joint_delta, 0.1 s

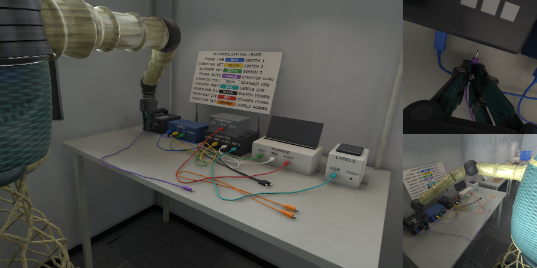R joints 97 -13 55 60 -63 -63 61, 785 303 833, -1 1 -100, 6 -100 -1, 9. Torso joints 684. Base. Camera -68 -806 1188, 73 62 -27, 66 -75 4

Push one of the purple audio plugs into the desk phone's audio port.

R499500498500498506500491 B500500500
